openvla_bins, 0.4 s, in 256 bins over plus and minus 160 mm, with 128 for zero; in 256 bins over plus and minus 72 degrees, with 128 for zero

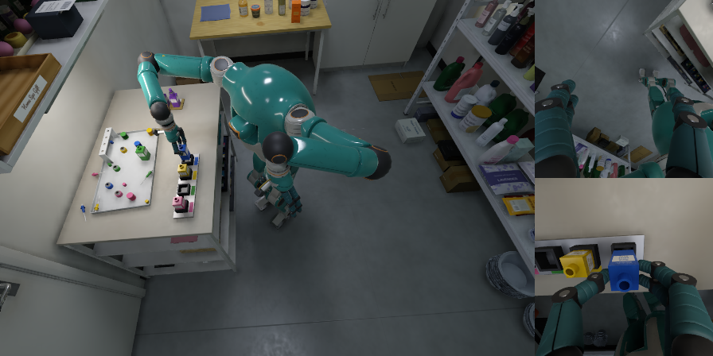R -402 -137 1169, 6 52 85, -6 -85 53, 32, tips 0 -25 145, 12 25 146, -12 25 146. L 35 53 764, 5 52 85, -68 -61 41, 126, tips 0 75 145, 12 -74 147, -12 -74 147. Base. Camera 1874, -5 -52 -85

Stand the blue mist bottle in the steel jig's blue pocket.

127 130 131 129 127 128 36 128 128 128 128 128 128 128 128 128 128 128 128 128 128 128 255 128 128 128 128 128 128 128 128 128 128 128 128
